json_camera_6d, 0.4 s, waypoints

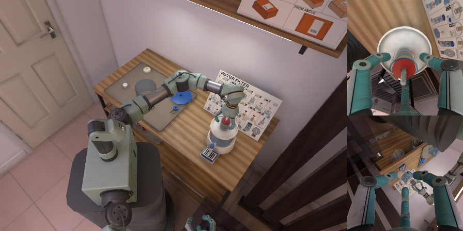R 100 424 888, -7 -24 97, -8 -97 -24, 40, tips 0 -28 147, 24 14 147, -24 14 147. L 295 33 1258, 1 59 81, 64 -63 45, 72, tips 0 44 147, 38 -22 147, -38 -21 146. Base. Camera 1268, -2 -59 -81
{"right": {"position": [0.100, 0.424, 0.888], "rotation": [-0.995, 0.092, -0.050, -0.077, -0.967, -0.243], "gripper": 0.040, "thumb": [0.000, -0.028, 0.147], "index": [0.024, 0.014, 0.147], "middle": [-0.024, 0.014, 0.147]}, "left": {"position": [0.295, 0.033, 1.258], "rotation": [-0.771, -0.513, 0.378, 0.637, -0.625, 0.451], "gripper": 0.072, "thumb": [0.000, 0.044, 0.147], "index": [0.038, -0.022, 0.147], "middle": [-0.038, -0.021, 0.146]}, "base": [0.000, 0.000, 0.000]}

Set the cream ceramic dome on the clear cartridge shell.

{"right": {"position": [0.100, 0.424, 0.888], "rotation": [-0.995, 0.090, -0.048, -0.076, -0.968, -0.239], "gripper": 0.040, "thumb": [0.000, -0.029, 0.147], "index": [0.024, 0.014, 0.147], "middle": [-0.025, 0.014, 0.147]}, "left": {"position": [0.280, -0.032, 1.215], "rotation": [-0.771, -0.513, 0.378, 0.637, -0.626, 0.451], "gripper": 0.073, "thumb": [0.000, 0.044, 0.147], "index": [0.039, -0.023, 0.147], "middle": [-0.038, -0.022, 0.146]}, "base": [0.000, 0.000, 0.000]}
